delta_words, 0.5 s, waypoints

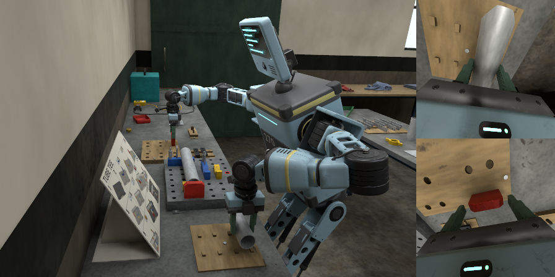R -176 563 1698, 1 100 0, -17 0 99, 95. L 128 587 849, 0 100 1, 98 0 19, 50. Base. Camera 649, 1 33 95, 100 -4 0

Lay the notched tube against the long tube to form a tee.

R right 1 down 23 away 1 tipaway 0 L left 15 up 56 away 96 ccw 22 tipright 1 close 10 B500500500
